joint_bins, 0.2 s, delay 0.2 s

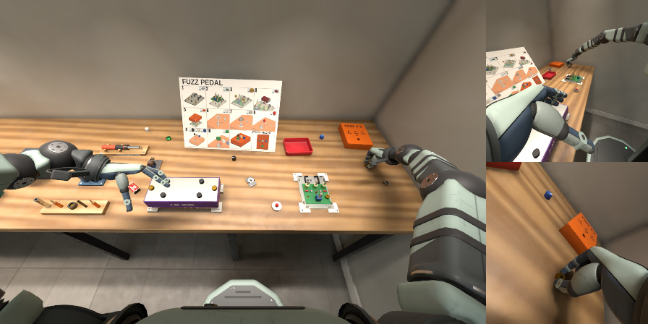R joints 92 40 4 37 -16 -23 -25, 617 -537 13, 0 0 -100, 100 -10 0, 4, tips 13 27 105, 13 50 106, 6 37 54, -8 35 49. L joints 155 43 -19 111 -39 -58 -35, 354 238 225, -56 -51 -66, -67 75 -1, 81, tips 13 10 103, 18 -89 104, 3 -89 105, -11 -90 102. Torso joints 738. Base. Head 0 52. Camera 130 0 644, 62 0 -79, 0 -100 0

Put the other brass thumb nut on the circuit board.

134 128 125 133 129 128 127 0 128 128 128 128 128 128 128 129 128 128 129 127 128 128 128 128 128 128 128 255 128 128 128 128 128 128 128 128 128 128 128 128 128 128 128 128 128 128
